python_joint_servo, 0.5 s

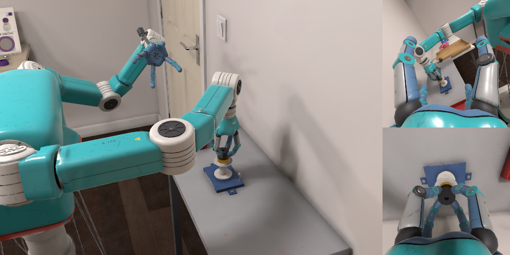R joints 90 28 -69 60 -89 94 -169, 565 -100 105, -2 2 -100, 78 63 0, 27, tips 0 -20 123, 21 0 122, 0 20 122, -19 0 123. L joints 48 31 4 97 -61 87 -112, 441 149 309, -17 -98 -7, -95 14 30, 126, tips 0 73 123, 73 0 123, 0 -73 123, -73 0 123. Torso joints 413. Base. Camera 211 -918 711, 26 82 -51, 95 -32 -4
right.servo_j([1.572, 0.489, -1.196, 1.049, -1.562, 1.643, -2.949])
right.gripper.move(0.027)
right.move_thumb(0.000, -0.020, 0.123)
right.move_index(0.021, 0.000, 0.122)
right.move_middle(0.000, 0.020, 0.122)
right.move_ring(-0.019, 0.000, 0.123)
left.servo_j([0.832, 0.541, 0.066, 1.690, -1.062, 1.519, -1.947])
left.gripper.move(0.126)
left.move_thumb(0.000, 0.073, 0.123)
left.move_index(0.073, 0.000, 0.123)
left.move_middle(0.000, -0.073, 0.123)
left.move_ring(-0.073, 0.000, 0.123)
torso.move(0.413)
base.move(0.000, 0.000, 0.000)

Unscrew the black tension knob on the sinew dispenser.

right.servo_j([1.570, 0.488, -1.183, 1.047, -1.568, 1.651, -2.550])
right.gripper.move(0.039)
right.move_thumb(0.000, -0.028, 0.123)
right.move_index(0.028, 0.000, 0.123)
right.move_middle(0.000, 0.028, 0.122)
right.move_ring(-0.028, 0.000, 0.123)
left.servo_j([0.834, 0.541, 0.065, 1.690, -1.062, 1.518, -1.945])
